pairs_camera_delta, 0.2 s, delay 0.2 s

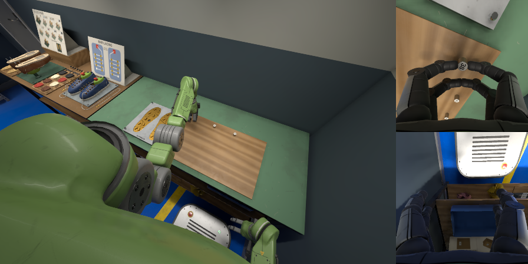R 239 508 682, 0 58 81, -89 -37 26, 126, tips 18 -74 147, 18 74 147, -18 74 147, -18 -74 147. L -30 -86 871, 6 58 81, 14 -81 57, 12, tips 18 15 131, 18 -14 131, -18 -6 129, -18 5 130. Base. Head 27 54. Camera 1536, 0 -58 -81

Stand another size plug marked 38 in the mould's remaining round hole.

R: position x=+0 y=+0 z=+0 rotation rx=+0.0 ry=+0.1 rz=+0.0 index index_x=+0 index_y=+0 index_z=+0 middle middle_x=+0 middle_y=+0 middle_z=+0 ring ring_x=+0 ring_y=+0 ring_z=+0 | L: position x=-115 y=-4 z=+4 rotation rx=-0.1 ry=+0.1 rz=+0.8 grip=-12 thumb thumb_x=+0 thumb_y=-8 thumb_z=-4 index index_x=+0 index_y=+13 index_z=-7 middle middle_x=+0 middle_y=+9 middle_z=-6 ring ring_x=+0 ring_y=-10 ring_z=-6 | base forward=+0 left=+0 turn_left=+0.0
